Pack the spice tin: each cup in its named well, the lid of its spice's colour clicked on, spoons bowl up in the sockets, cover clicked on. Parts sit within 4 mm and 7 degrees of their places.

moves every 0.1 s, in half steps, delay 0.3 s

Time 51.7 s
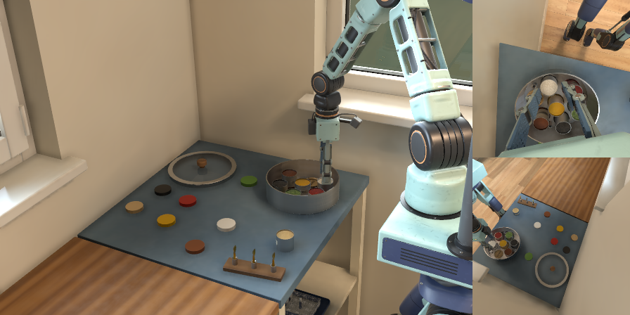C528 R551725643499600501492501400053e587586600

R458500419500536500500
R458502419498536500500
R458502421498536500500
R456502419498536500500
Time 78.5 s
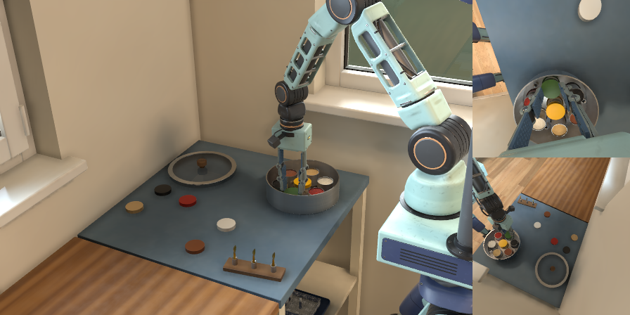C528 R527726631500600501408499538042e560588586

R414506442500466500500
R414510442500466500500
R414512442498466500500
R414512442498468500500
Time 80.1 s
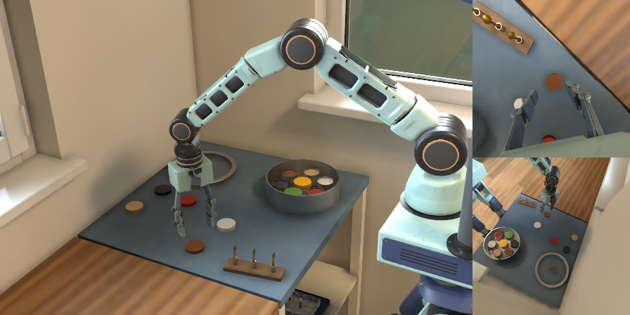C528 R461731586500600500413500451068e530609570

R500500500
hold
hold
hold
R498524500
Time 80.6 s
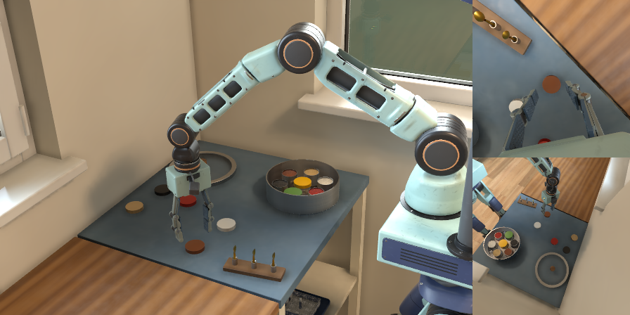C528 R461732586499600500413499450068e530610571

R498546500
R498548500
R498532500
R500516500
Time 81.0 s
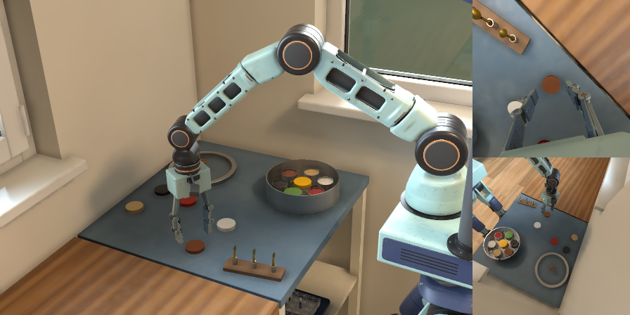C528 R461737586500600500413500450068e528613571

R500508500
hold
hold
R500498500500500500460
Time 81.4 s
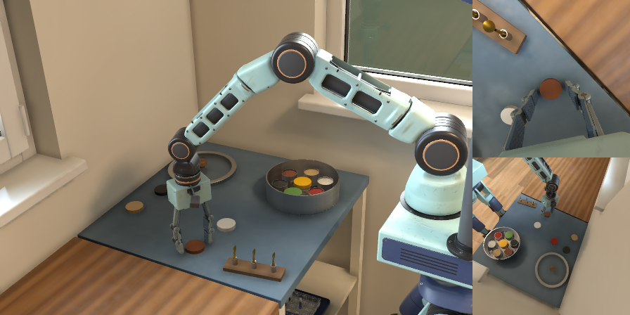C528 R461742586500600500413499450068e526615571

R500500500500500500460
R500500500500500500460
R500500500500500500460
R500500500500500500460
R500500500500500500490
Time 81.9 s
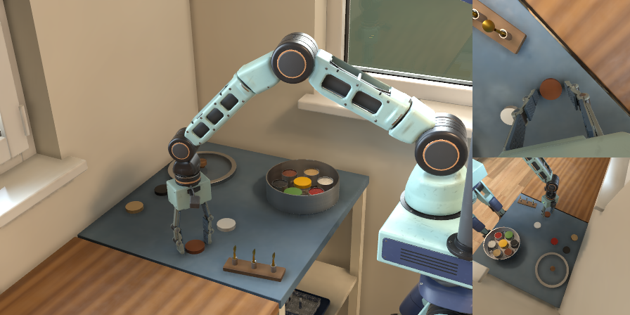C528 R461742586499600500413499450054e526616571

R504498504500500500490
R519482521500500500490
R537466541
R552462559e541458539
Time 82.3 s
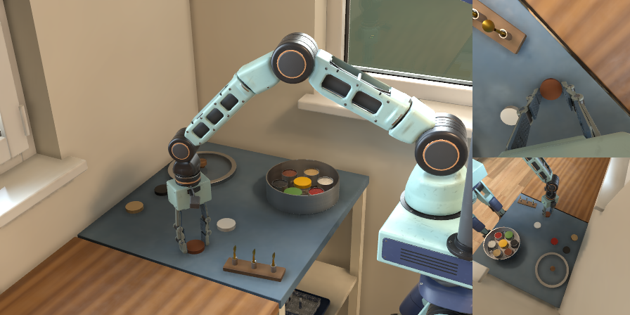C528 R461742586500600500413499450050e527615571

R564468570498498498500e545460545
R570472576e547464541
R570472576
R570472576500498500500
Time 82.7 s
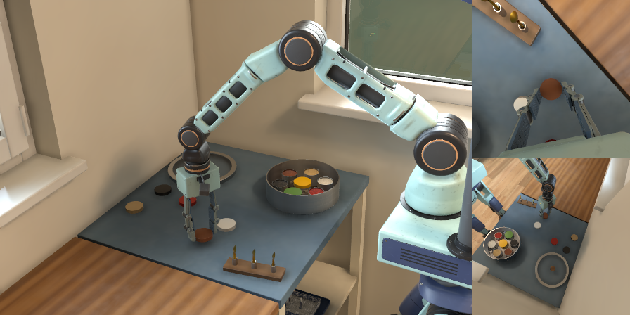C528 R471735598499600500414499450050e535607579

R572472578
R570474578
R570474578502498498500
R572474578
